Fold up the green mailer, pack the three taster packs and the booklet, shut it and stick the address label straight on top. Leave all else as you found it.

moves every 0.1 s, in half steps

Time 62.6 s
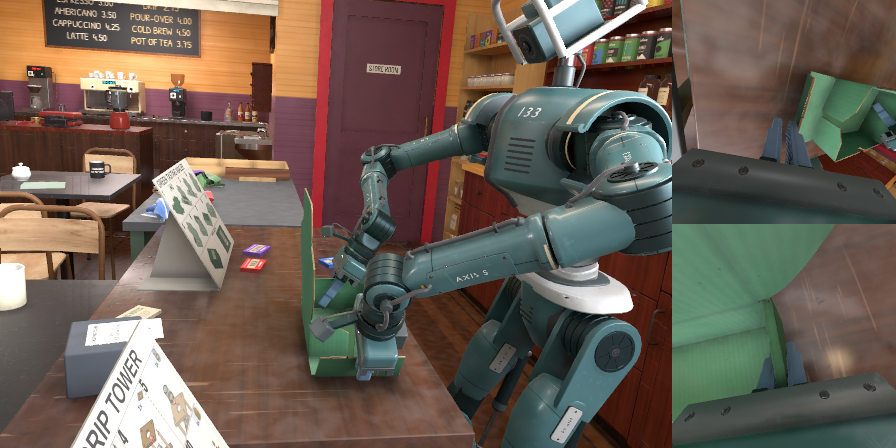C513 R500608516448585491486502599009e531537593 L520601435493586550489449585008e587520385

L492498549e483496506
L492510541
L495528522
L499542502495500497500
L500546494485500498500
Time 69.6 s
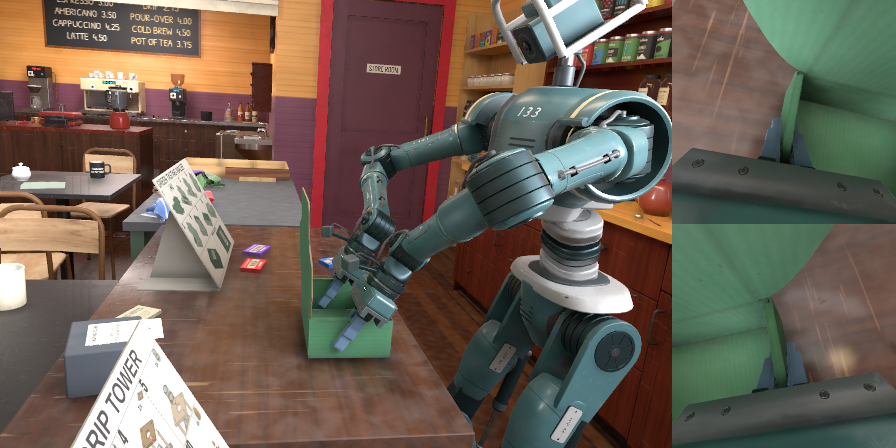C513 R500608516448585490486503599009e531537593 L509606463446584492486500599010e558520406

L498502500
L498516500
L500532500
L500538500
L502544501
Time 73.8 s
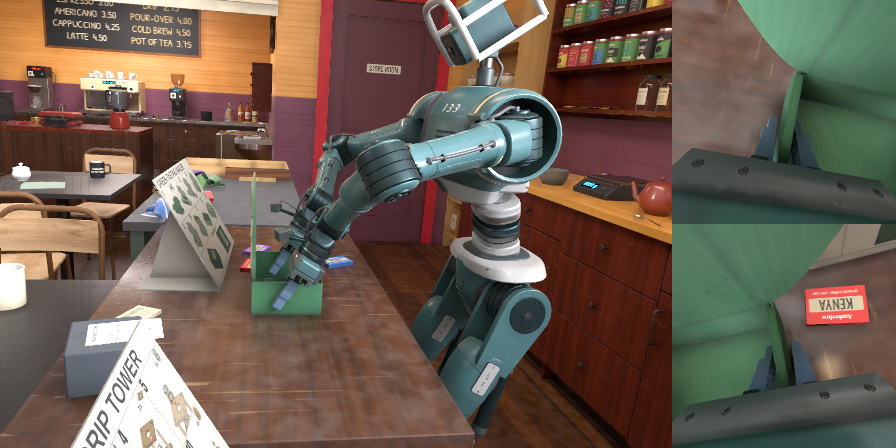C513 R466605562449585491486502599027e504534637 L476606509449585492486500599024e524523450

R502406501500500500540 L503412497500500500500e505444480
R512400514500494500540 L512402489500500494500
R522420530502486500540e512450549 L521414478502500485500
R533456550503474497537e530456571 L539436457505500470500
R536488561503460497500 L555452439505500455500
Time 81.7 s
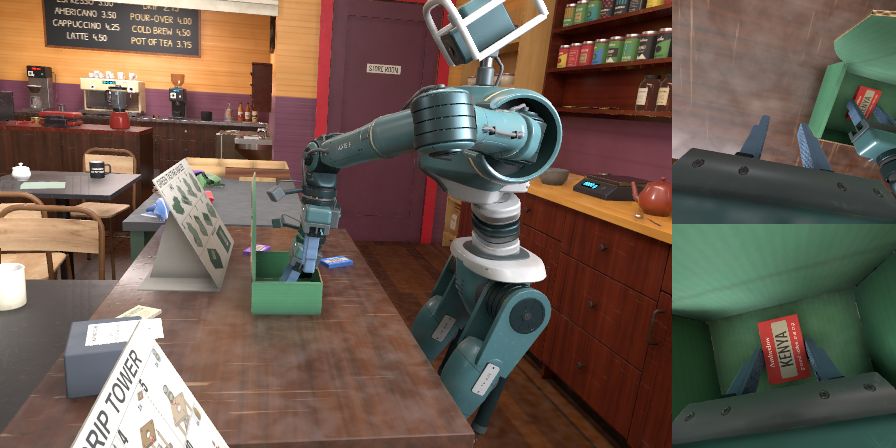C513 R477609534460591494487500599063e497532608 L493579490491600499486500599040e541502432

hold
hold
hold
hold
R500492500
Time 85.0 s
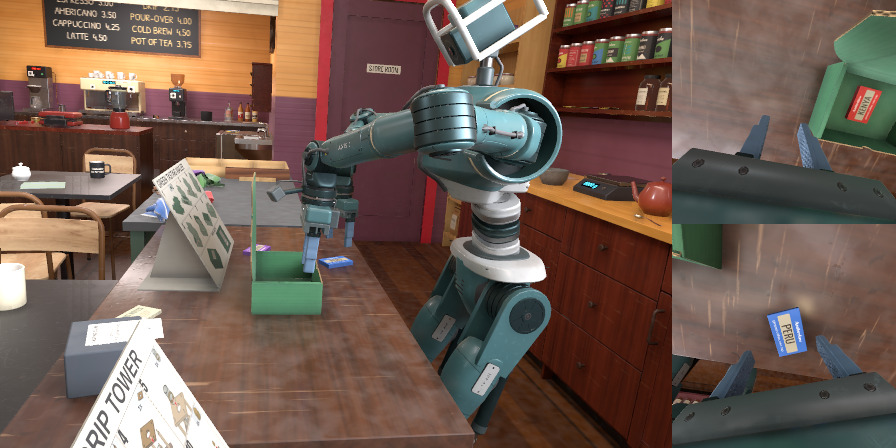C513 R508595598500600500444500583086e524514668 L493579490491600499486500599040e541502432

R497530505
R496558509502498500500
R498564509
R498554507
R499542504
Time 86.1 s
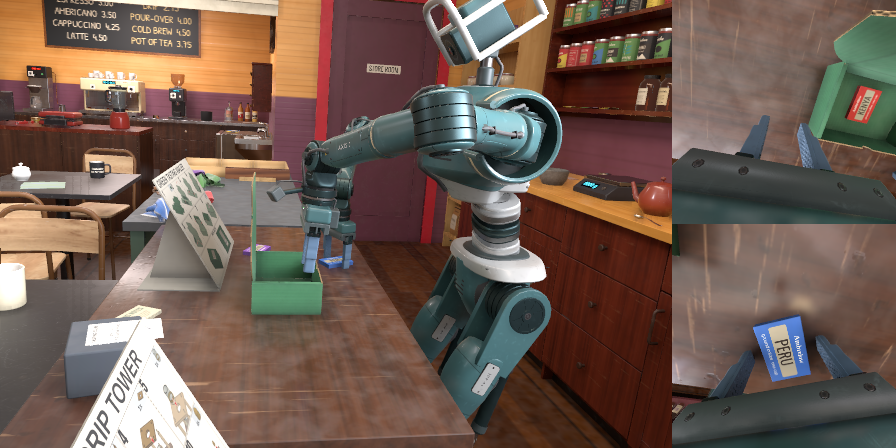C513 R507611600500600500444500583086e521521665 L493579490491600499486500599040e541502432

hold
hold
hold
hold
hold
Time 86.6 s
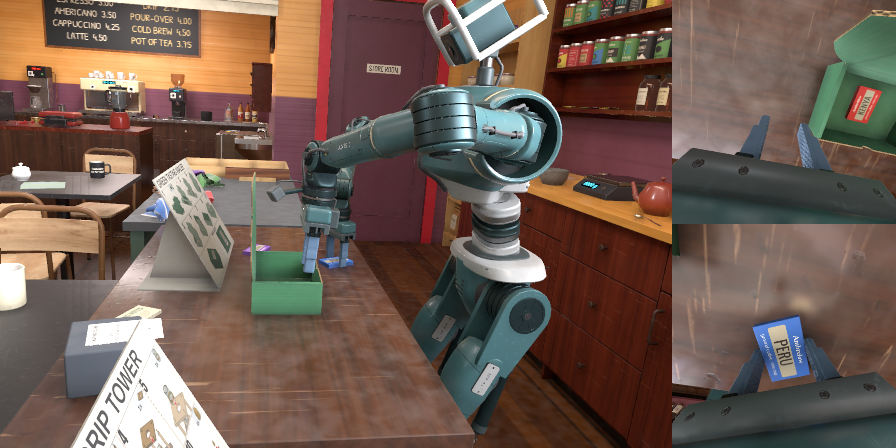C513 R507611600500600500444500583055e521521665 L493579490491600499486500599040e541502432

R500490500e498490500
R497450497500500500497e504474509
R489410488500504500500e508462515
R465412466500512500500e481464488
R438436441500522500500
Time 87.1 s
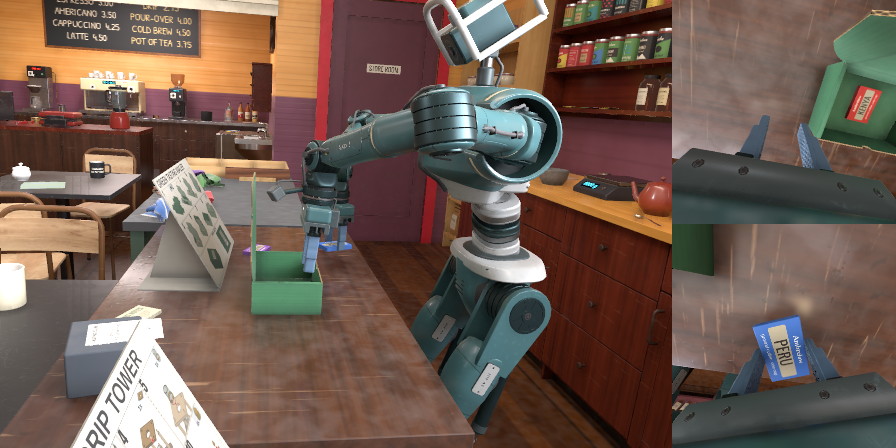C513 R504597597500600500447500585055e521514666 L493578490491600499486500599040e541502432

R419458423500528500500
R413468417500530500500
R417470414500528502500
R426472409500528502500e445494413
R444478401499524502500e449492403
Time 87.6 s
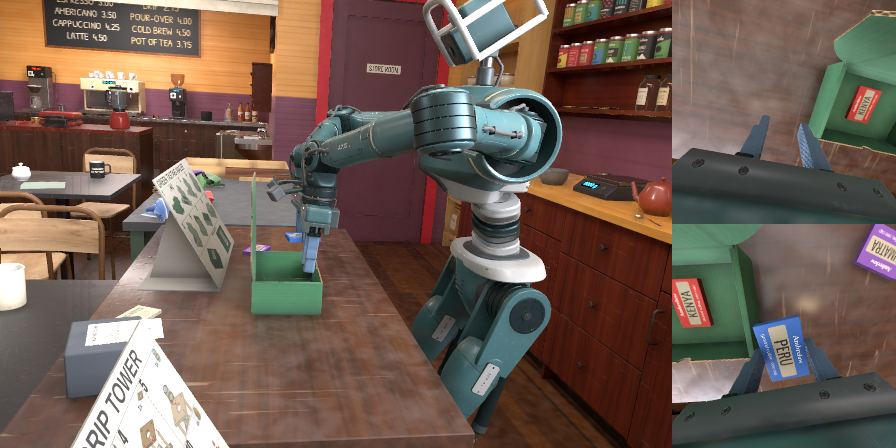C513 R482587575500600501471500596055e503512645 L493578490491600499486500599040e541502432

R463486392499520502500 Le499498502
R486494384500514502500
R499496379499510502500
R509502378498508500500
R509500386500508500500
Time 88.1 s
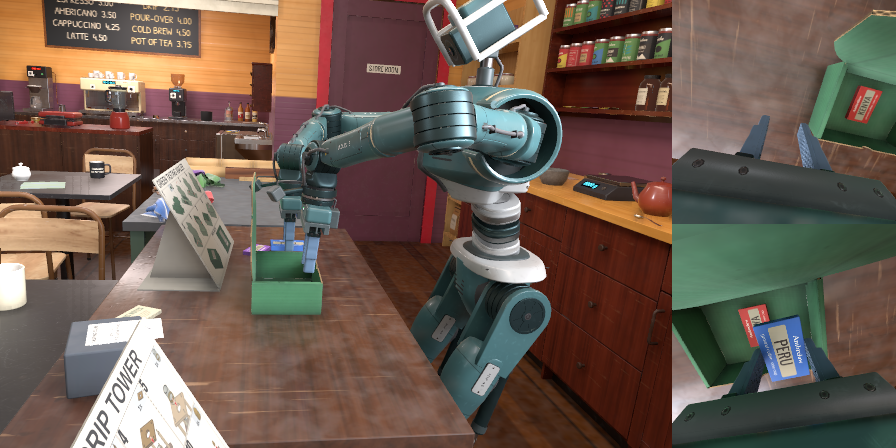C513 R478585544500600500484500599055e494513616 L493579490491600499486500599040e541501432

R506500426500506502500
R501500473
R500500498498500500500
hold
hold
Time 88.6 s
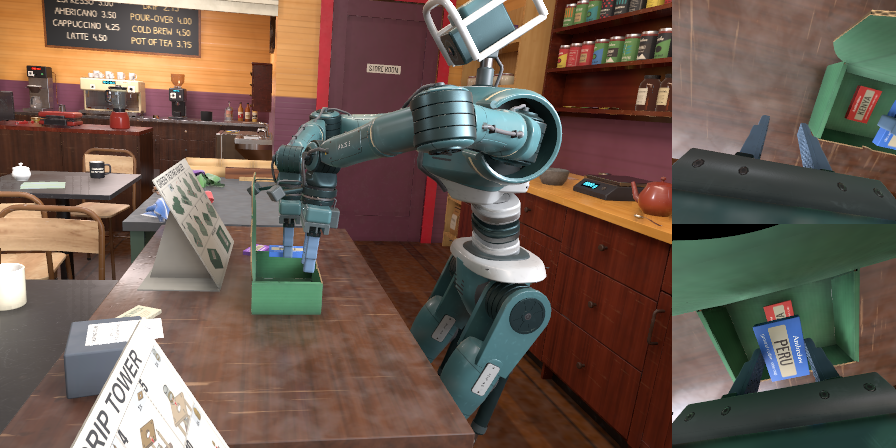C513 R479585534500600500487500599055e494515607 L493579490491600499486500599040e540501432

hold
hold
hold
R500502502
hold
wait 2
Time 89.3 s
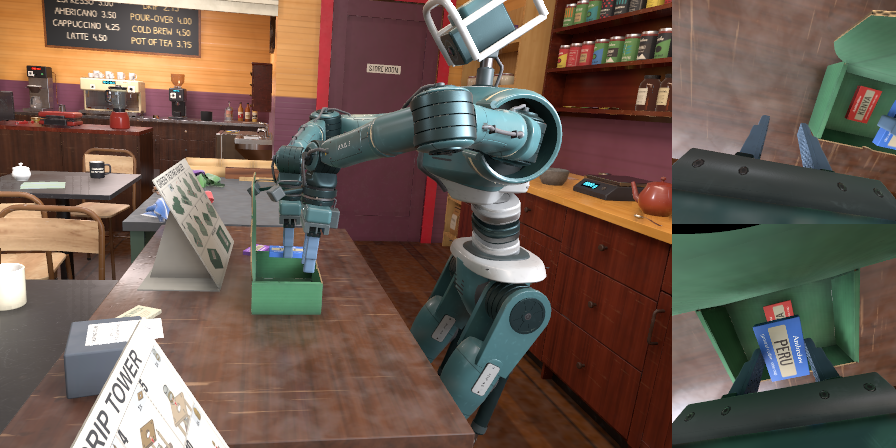C513 R479585534500600500486500599055e494515607 L493579490491600499486500599040e541501432

R501536504
R501574506e503532497
R501588504
R498578500
R500560500
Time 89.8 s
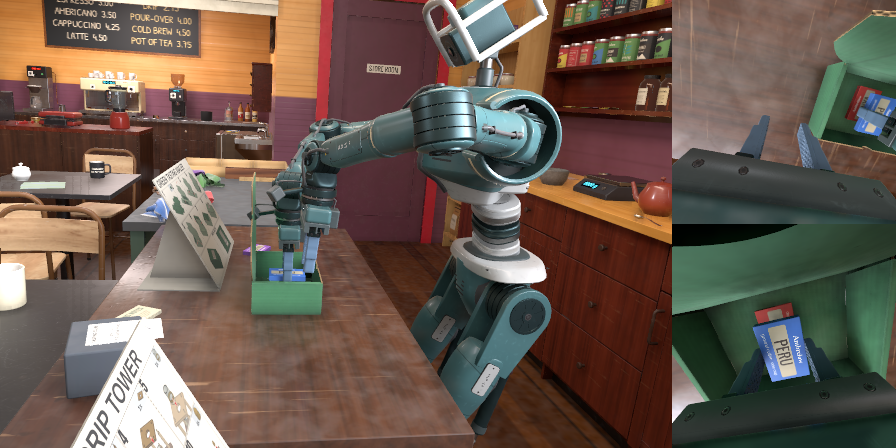C513 R479602535500600500487500599055e495523605 L493579490491600499486500599040e541502432

R500540500
R500518500
hold
hold
R500500500
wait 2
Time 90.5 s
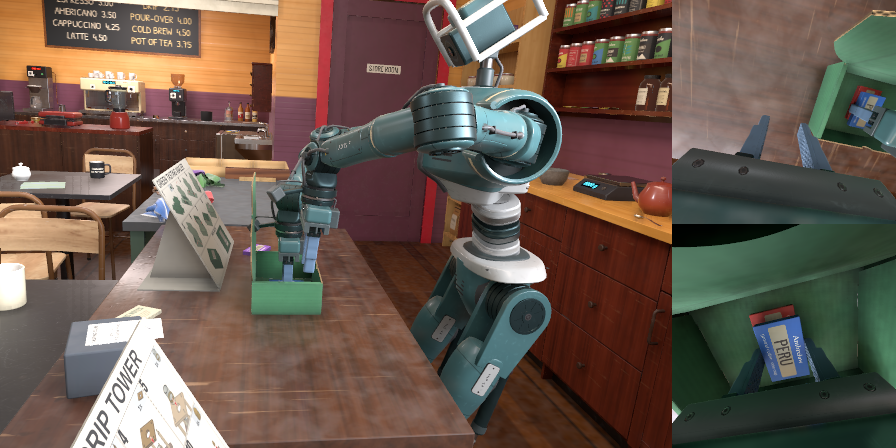C513 R479607535500600500487500599055e495526604 L493579490491600499486500599040e541502432

hold
R500500498
hold
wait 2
R500500500500500500531
hold
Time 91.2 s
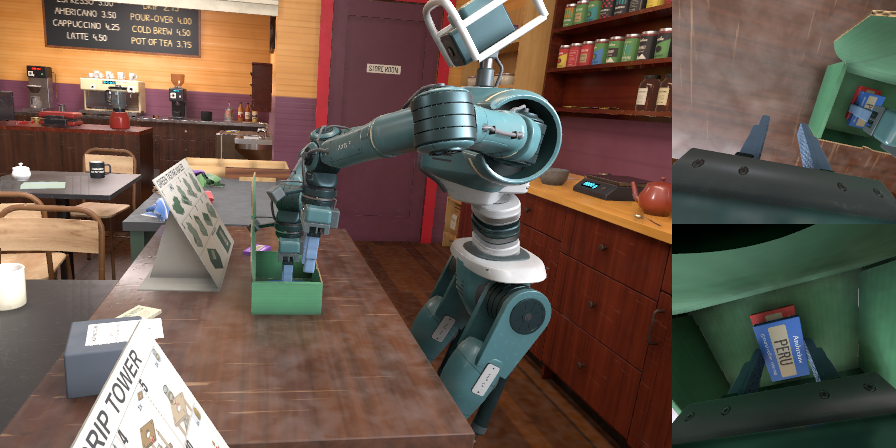C513 R479607534500600500487500599060e495526604 L493579490491600499486500599040e541502432

hold
hold
hold
hold
R502472500
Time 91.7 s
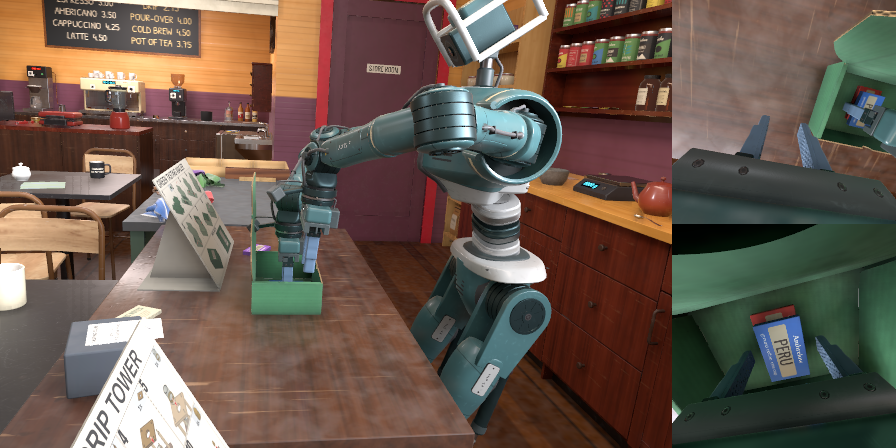C513 R479607534500600500487500599086e495526604 L493579490491600499486500599040e541502432

R502426500e491454515
R498402509500498500500e490438525
R498408525500496500500
R497436552500492498500
R494464582500488498500
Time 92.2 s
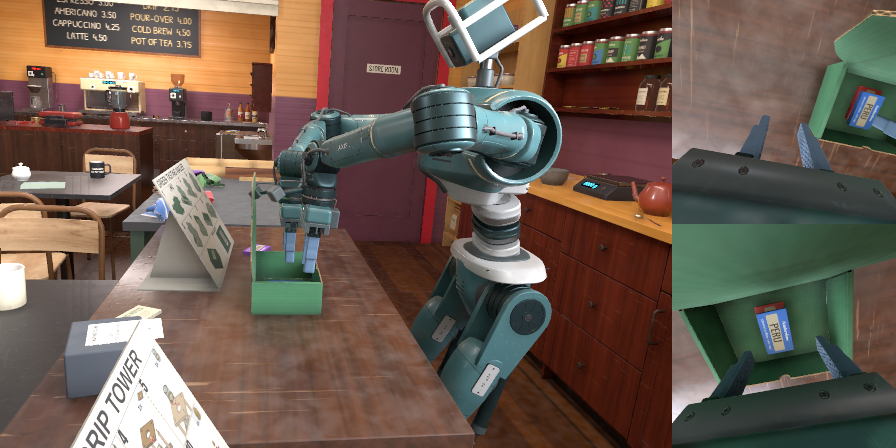C513 R479587540500600499483501599086e494514613 L493579490491600499486500599040e541502432

R491488605501484498500
R489498612502480500500
R485504615502476500500e529490598
R478506611500470498500e532492589
R467512607500462498500e531494573
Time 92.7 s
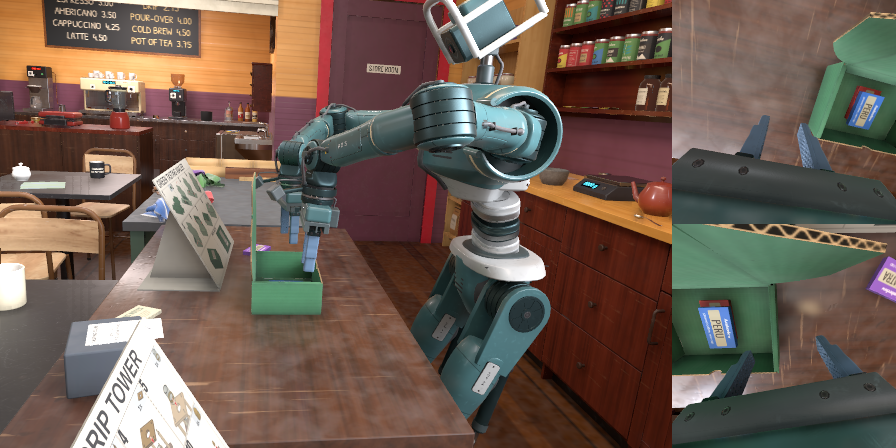C513 R475586570500600499463500593086e500512639 L493578490491600499486500599040e540501432

R457516601501454498500
R448514597502446500500
R444516596502442500500
R440522597501440498500
R439520596500438498500e513504519
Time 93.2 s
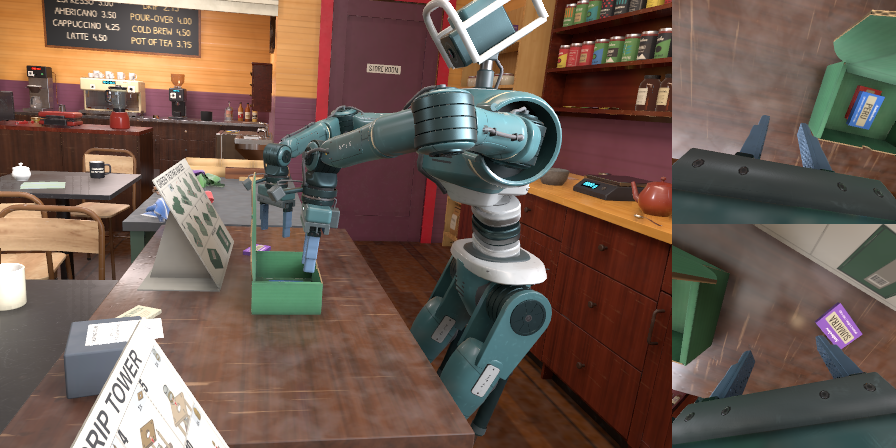C513 R461590596500600500424500565086e508513652 L493578490491600499486500599040e541502432

R441520593500438500500
R443518593500440500500
R456516571502454500500
R476508535502476500500
R492502508500490502500
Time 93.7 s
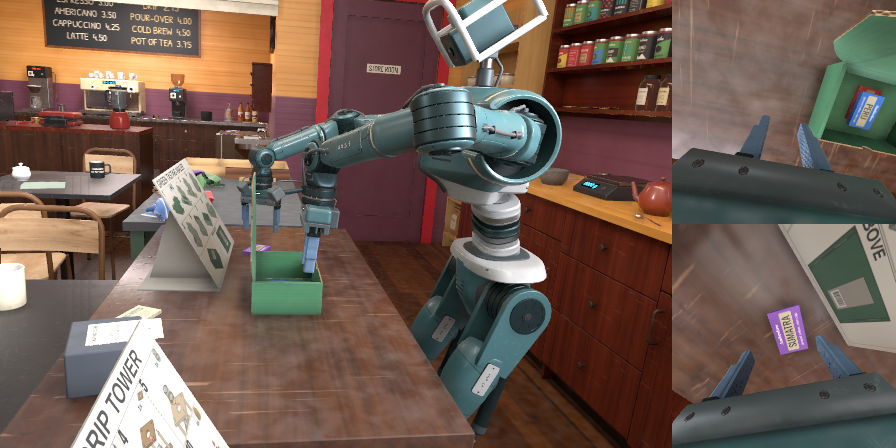C513 R449595616501600500403501526086e510515654 L493579490491600499486500599040e541502432

hold
R500500500
hold
hold
R496528501
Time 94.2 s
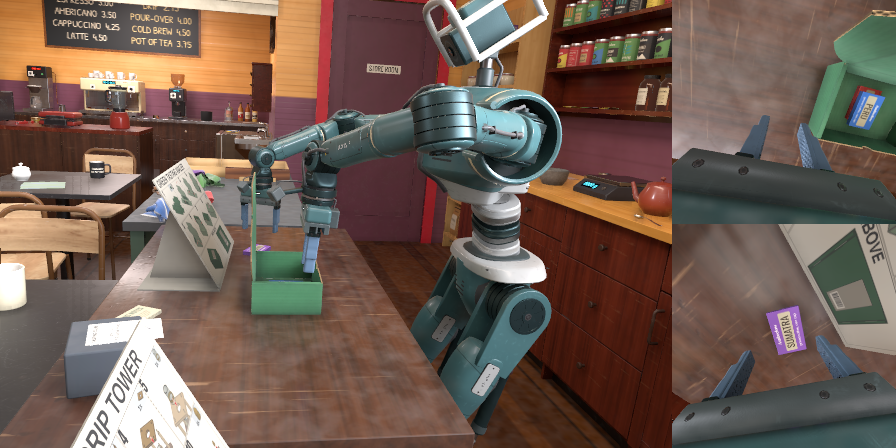C513 R448595616500600500403500525086e510515654 L493579490491600499486500599040e541502432

R492556502500498500500
R492564502
R492554502500498500500
R496542501e489516480
R500530500
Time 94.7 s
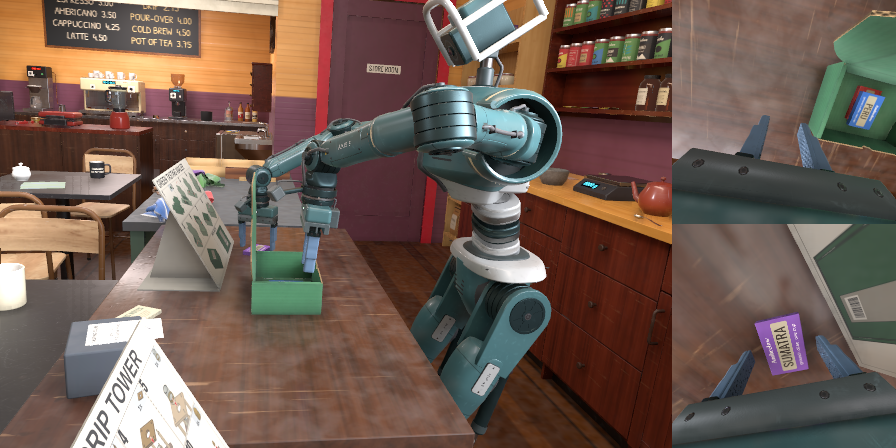C513 R447610617500600500403500524086e507522649 L493578490491600499486500599040e541501432

R500514500
R500506502
hold
hold
R500500500500500500467
hold
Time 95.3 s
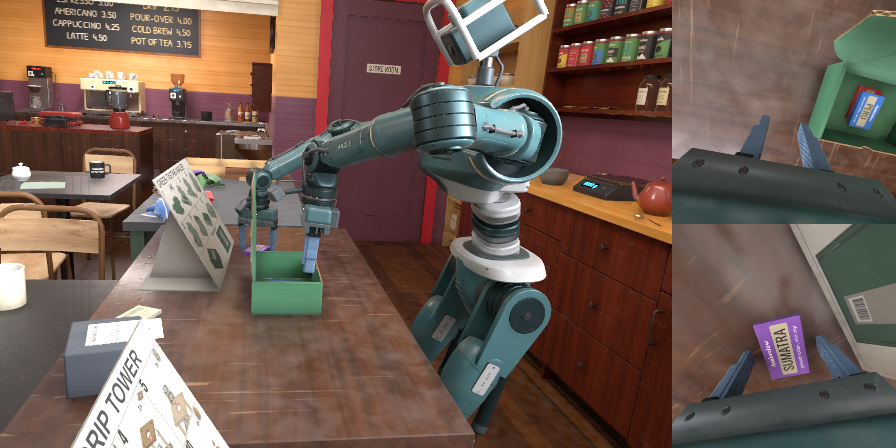C513 R447611617500600500403500524084e507523649 L493579490491600499486500599040e540501432

hold
hold
hold
hold
R500492500
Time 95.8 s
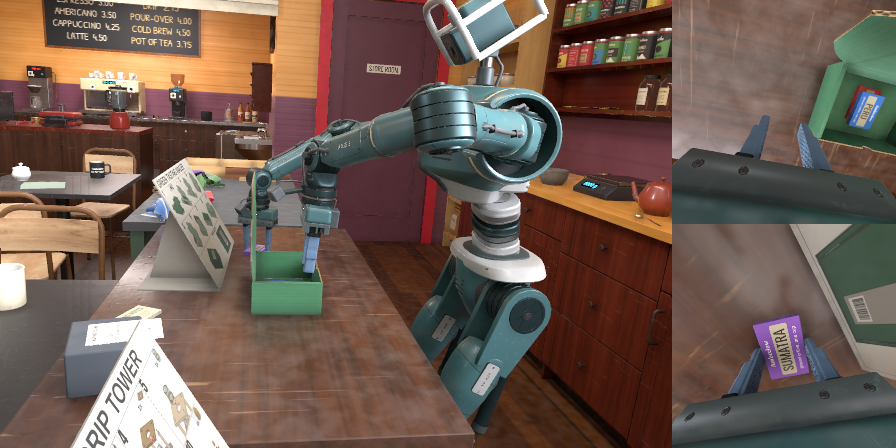C513 R447611617500600500403500524055e507523649 L493579490491600499486500599040e540501432

R503450495500502500500
R507410488500508500500
R525416461500524500500
R545444431500542500500
R558466411500556500500e492476494
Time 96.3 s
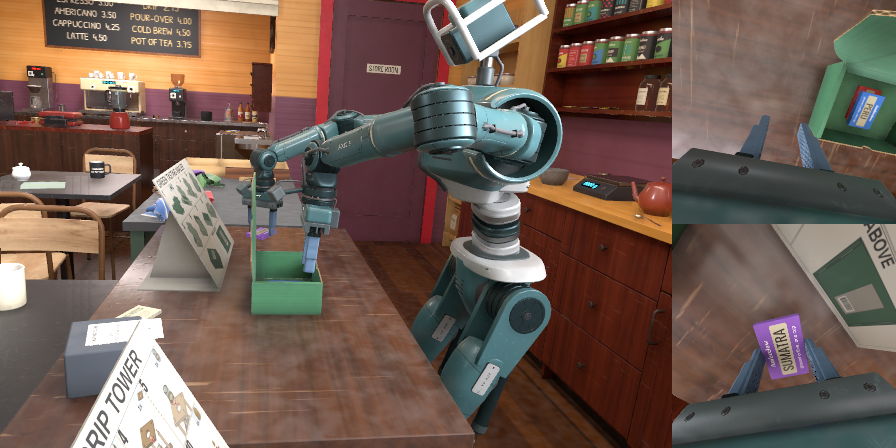C513 R452594609500600500408500540055e509515653 L493579490491600499486500599040e540501432

R565474404500562502500
R567476399500566502500
R565476397498566500500
R563480396498562500500
R556482395500558500500e470492446
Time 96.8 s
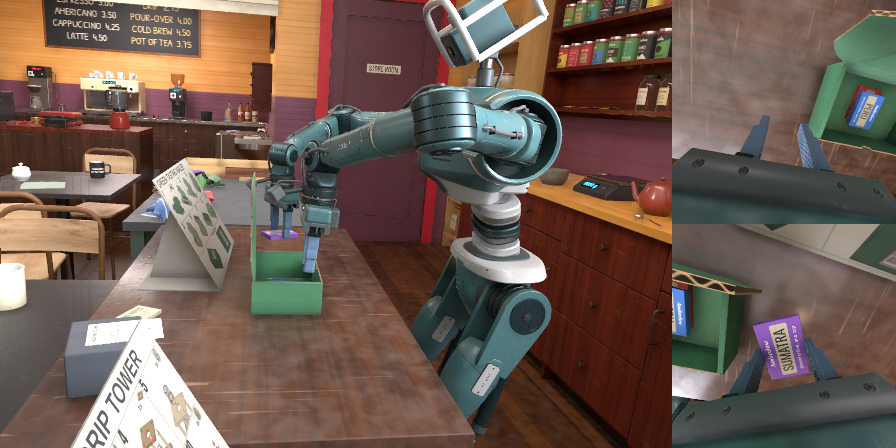C513 R469588582499600500445500584055e504512646 L493579490491600499486500599040e541502432

R547486389500550500500e466496430
R535490384498540500500e464498412
R522496381498532500500
R513496379500524500500
R509498378500520500500
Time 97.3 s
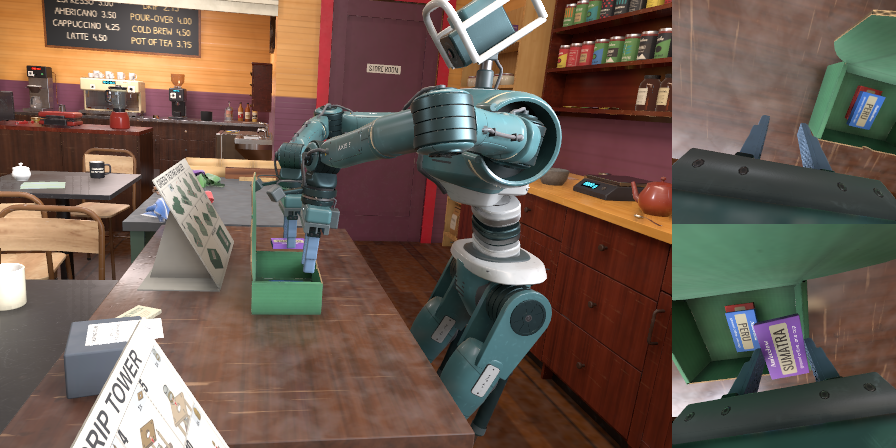C513 R478585551500600501477500597055e495512622 L493579490491600499486500599040e541502432

R509500388499518502500
R507500428499512502500
R501500471
hold
hold
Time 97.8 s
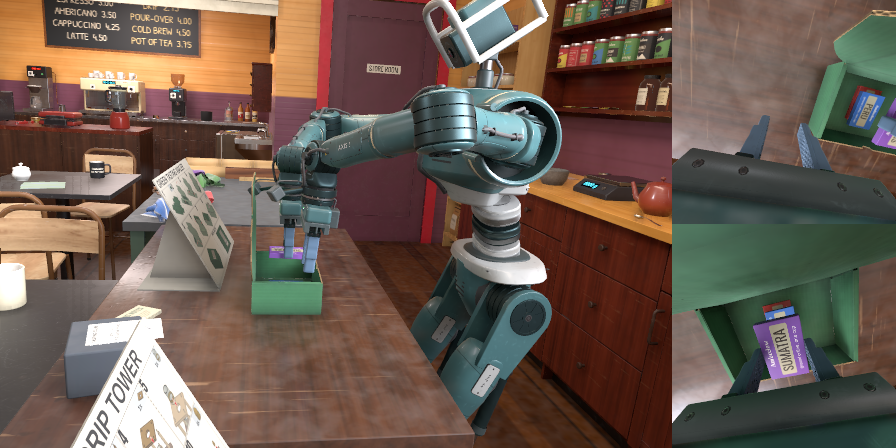C513 R479585534500600500486500599055e494515607 L493579490491600499486500599040e541502432

hold
hold
R500534500
R498566500
R500576500
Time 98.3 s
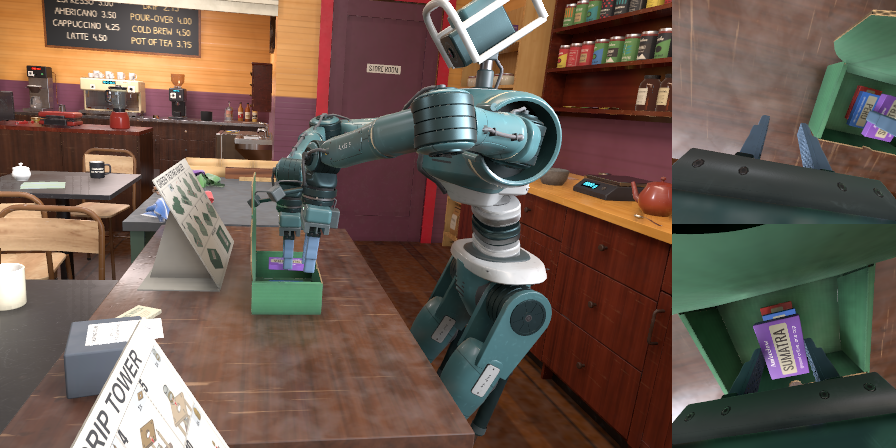C513 R479594534500600500486500599055e494519606 L493579490491600499486500599040e541502432

R498566500
R500550500
R500532500
R500516500
hold
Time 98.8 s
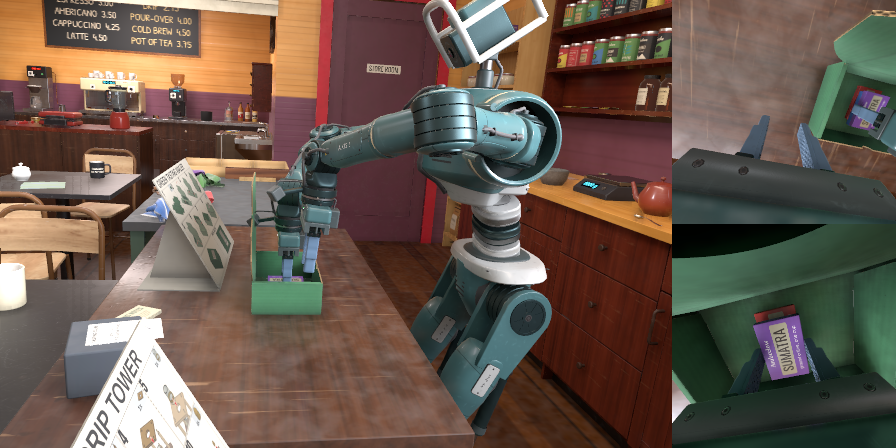C513 R479604534500600500486500599055e495525605 L493579490491600499486500599040e541502432

R500502500500500500497
hold
hold
hold
R500496500500500500521 L521502452502474500540
R500480500e497482503 L542504403502448500540
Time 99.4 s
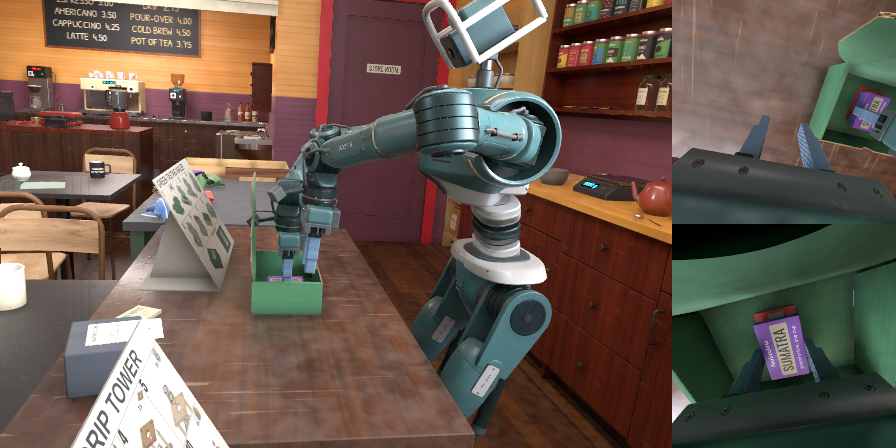C513 R479604534500600499486501599058e495525605 L494579486492600499479500598045e544503430

R502438500e493458512 L553504384504436499540
R500402508e492442525 L553504384504434499534
R500410541500500502500 L552506386503434497500e610512462
R500436574 L550504387501436498500e601510475
R501462603499500504500 L552504386501436498500
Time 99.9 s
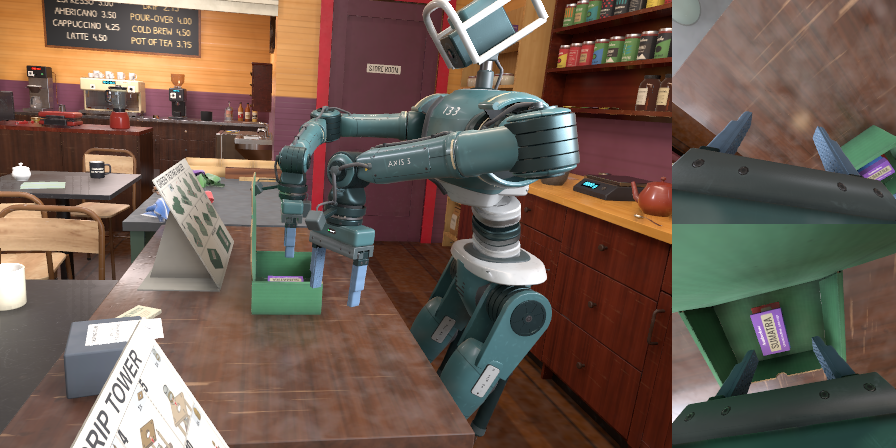C513 R479585542498600500486500599076e494513615 L508580455494600497427497568088e573506417

R500478617499500504500 L552506386502436500500
R500482624499500504500 L552506386502436500500
R498482626499500504500 L552504386504436499500
R500482624501500504500 L552506386503436497500
R500484615501500504500 L550506387501436498500
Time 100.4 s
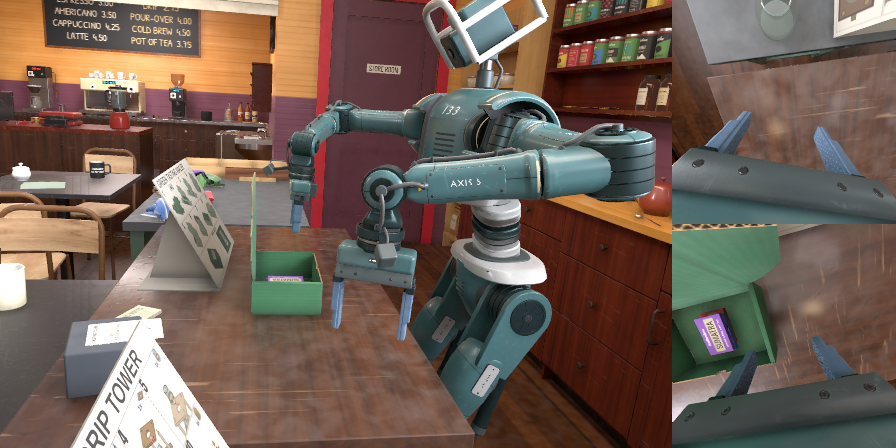C513 R479579575493600498486501599076e505509647 L521581423497600498401497514088e596512417

R501490572e539490556 L550506385501436498500
R500498525 L550504387502438500500
L550506385502436500500
L551506384502436500500
L551504388504438499500
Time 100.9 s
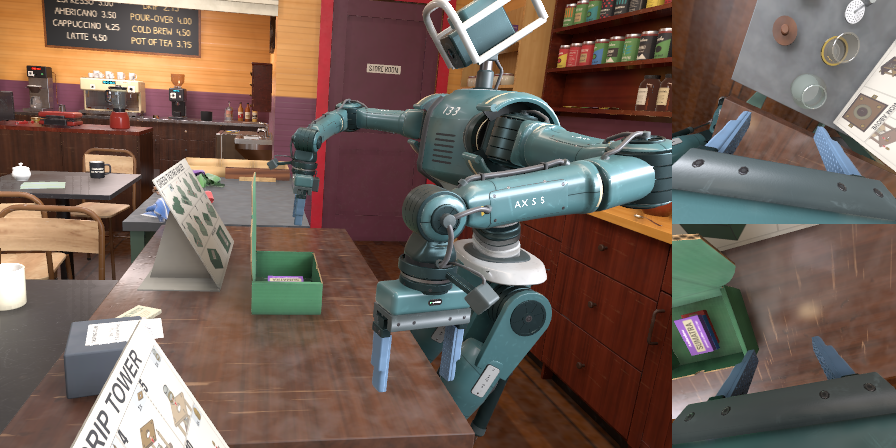C513 R479578585492600499486500599076e510508655 L534582392499600499410499455088e604513418

L548504395502442500500
L529504433500462498500
L509500477
R500500500
hold
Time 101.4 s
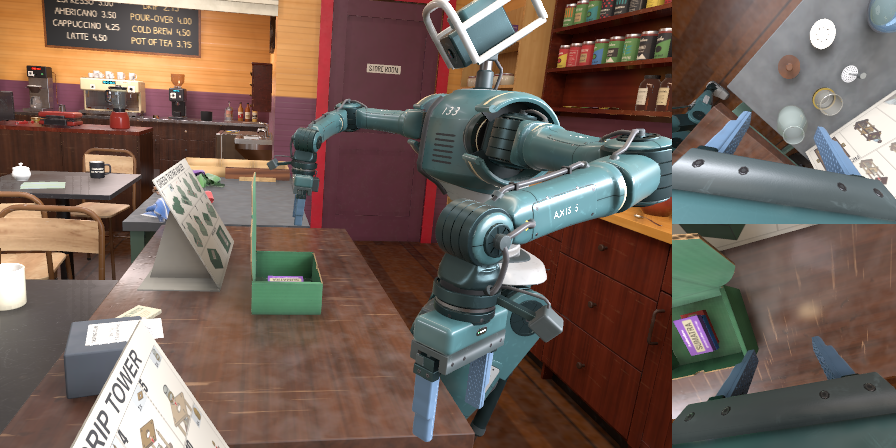C513 R479578585492600499486500599076e510508655 L541583377500600500427500432088e603513418

hold
B500500495
B499501487
B498502477
B498502467
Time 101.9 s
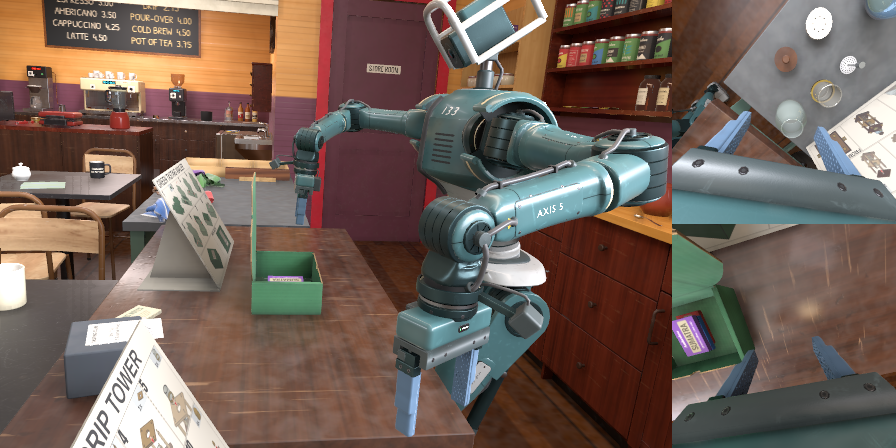C513 R481578588492600499489500599076e514508657 L535583379500600500424500435088e598513417

B497502459
B497503450
L500500500 B496504443
B496505436
B495505431
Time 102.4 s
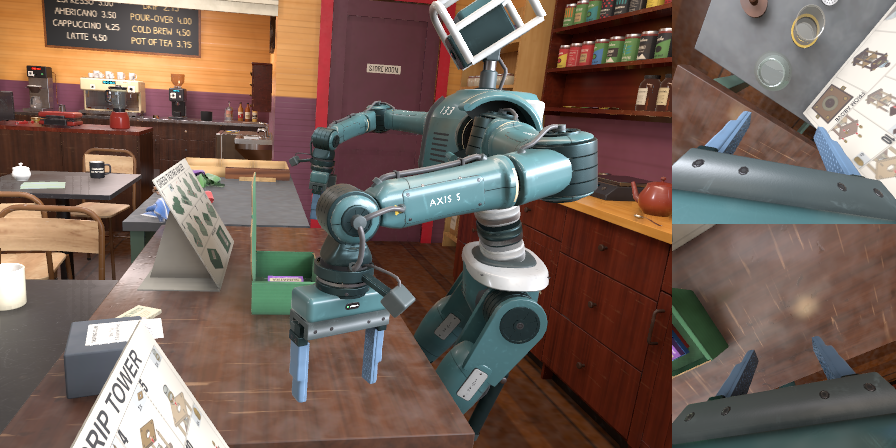C513 R492578607492600501509500600076e538508669 L504583392500600500413500451088e574513417

B495505426
B495505423
B495505419
B494506419
B494506419
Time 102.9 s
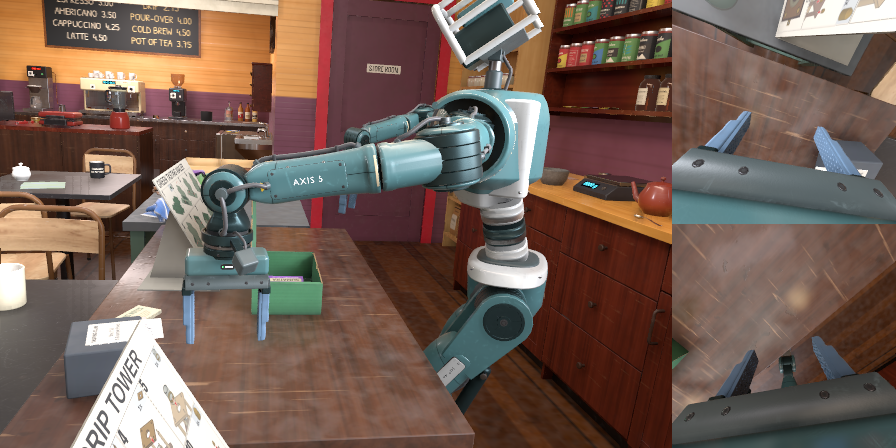C513 R515578631492600503537500593076e577508677 L465583421500600500402500478088e538513425

B495506419
B495505421
B495505425
B495505429
B496504435
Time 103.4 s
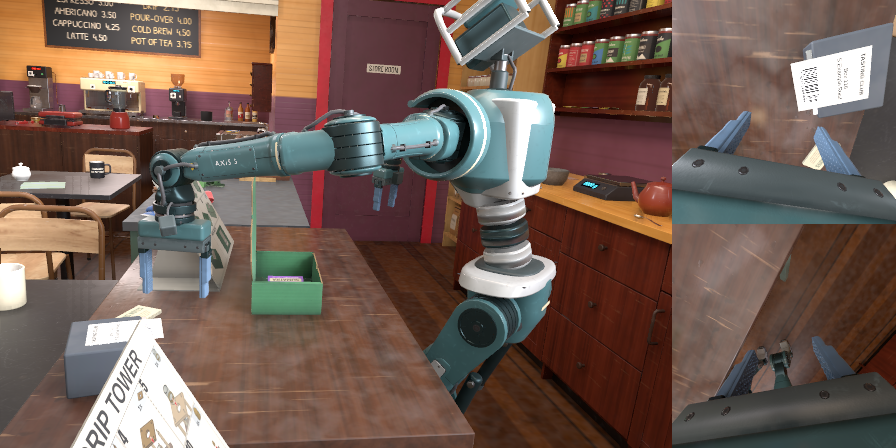C513 R544578647493600505562500578076e616508673 L435583461500600499400500507088e507513443

B496504441
B497504448
B497503456
B498502465
B498501474
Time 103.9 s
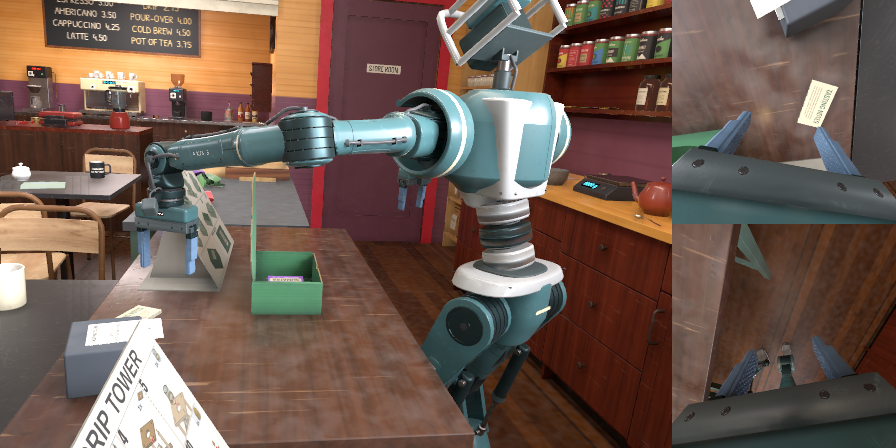C513 R564578653494600506576500565076e640508665 L423583489500600499403500525088e490513459

B499501483
hold
hold
hold
hold
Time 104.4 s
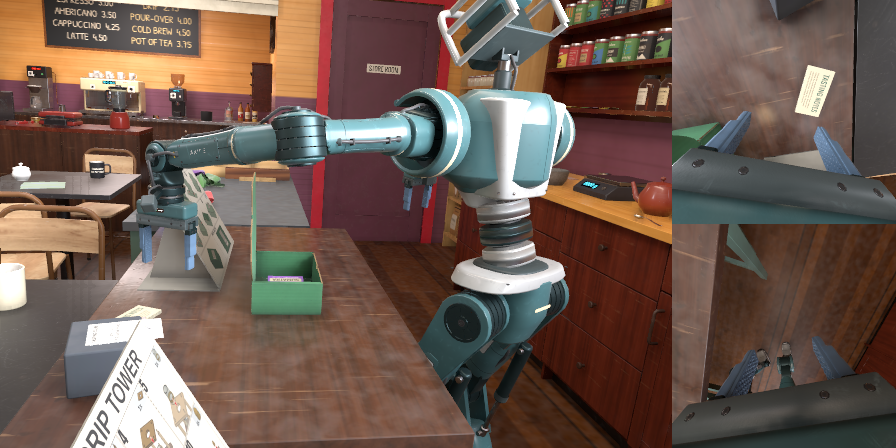C513 R567578653495600506578500563076e644508663 L422583494500600500404500528088e488513461

hold
L470524497
L442550492500502500500
L430560491
L434552492
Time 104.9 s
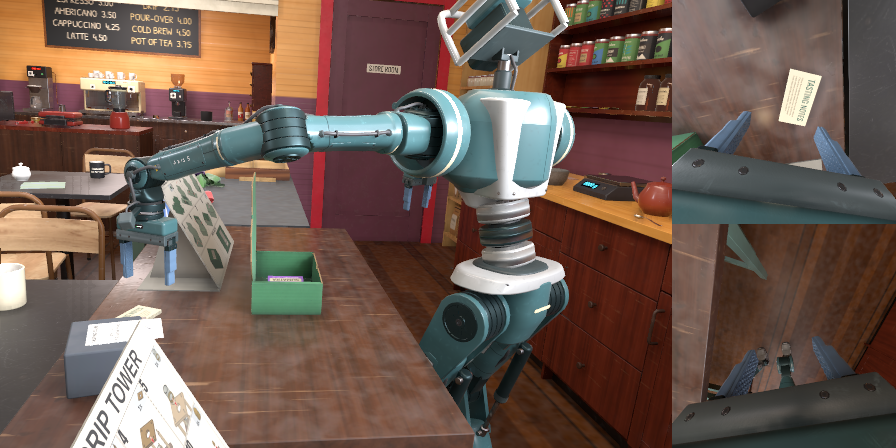C513 R567578653495600506578500563076e644508663 L410593493500600500404500529088e480512472

L457532494
L483514498
hold
hold
hold
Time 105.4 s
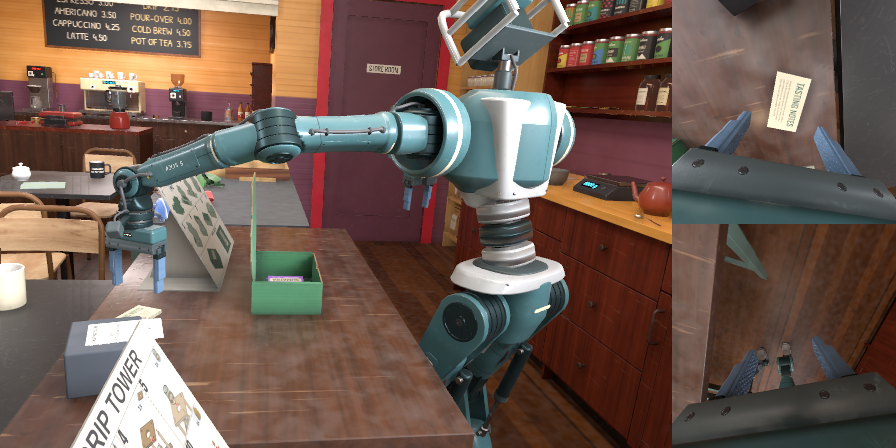C513 R567578653495600506578500563076e644508663 L407596492500600500404500529088e476514479

L494528493
L491556488
L491566490500498500500
L492556494
L495542497
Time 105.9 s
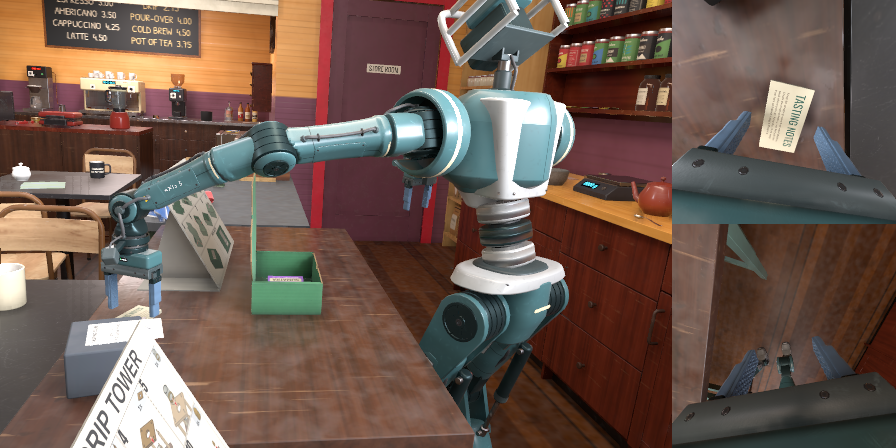C513 R567578653495600506578500563076e644508663 L405609490500600500404500528088e473521488

L498530499
L500516500
L500506500
hold
hold
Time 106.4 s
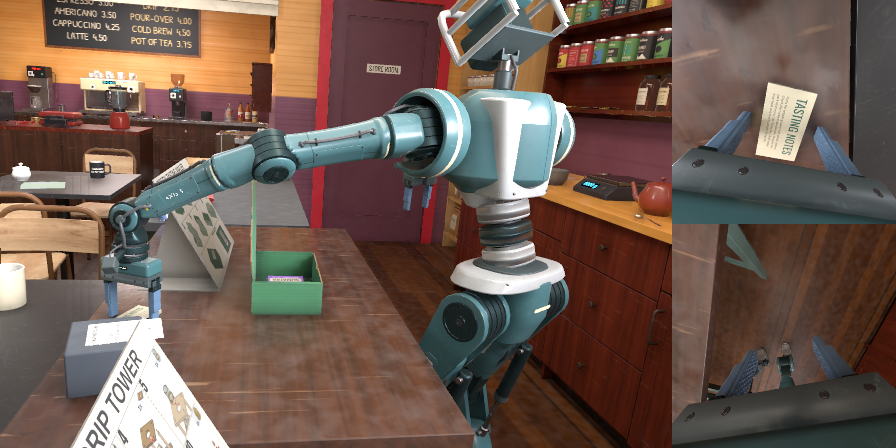C513 R567578653495600506578500563076e644508663 L405612490500600500404500528088e473524491

R537500509 L500502500500500500466
R575500518 L500504500
R593500524 L502502500
R584500522
R550500512
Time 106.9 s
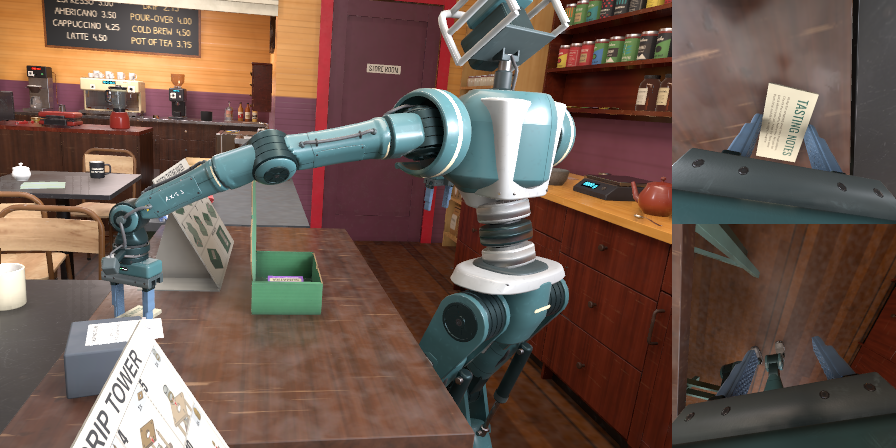C513 R586578658494600507578500563076e662509658 L405613490500600500404500528058e473525491

R515500502
hold
L500494500
L504452499
L513410495
